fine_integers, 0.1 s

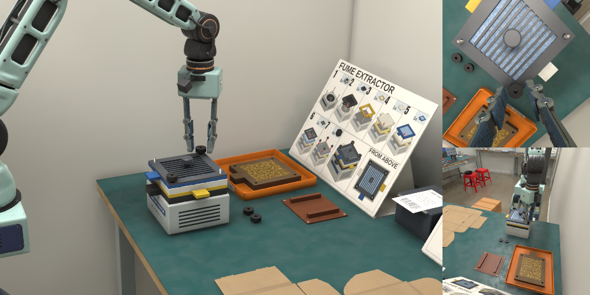R 541 115 157, 0 0 -100, -85 53 0, 35. Base. Camera -48 -1366 806, 37 85 -38, 92 -39 1
54069,11468,15716,-15264,27404,1,3454,0,0,0

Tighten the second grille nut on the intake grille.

54030,11376,15616,-21341,22992,19,3458,-8,-11,0
